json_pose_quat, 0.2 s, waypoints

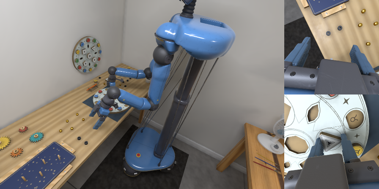R 495 0 34, 0 0 -100, 58 -82 0, 42. L 356 487 187, 36 38 -85, 72 -70 0, 94. Base. Camera -11 982 880, 17 -78 -61, -94 -32 15
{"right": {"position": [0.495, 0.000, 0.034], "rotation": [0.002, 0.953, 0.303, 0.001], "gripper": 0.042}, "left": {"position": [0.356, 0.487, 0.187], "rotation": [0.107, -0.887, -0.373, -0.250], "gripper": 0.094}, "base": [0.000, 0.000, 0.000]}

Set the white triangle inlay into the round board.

{"right": {"gripper": 0.052}}
